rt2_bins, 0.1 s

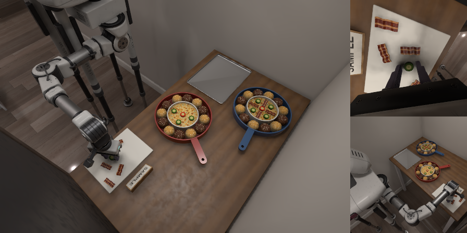R 622 -395 26, 0 -1 -100, -84 -54 0, 37. Camera 1032 -456 830, -36 40 -84, 75 66 0

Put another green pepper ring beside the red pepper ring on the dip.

0 128 128 128 128 128 128 198
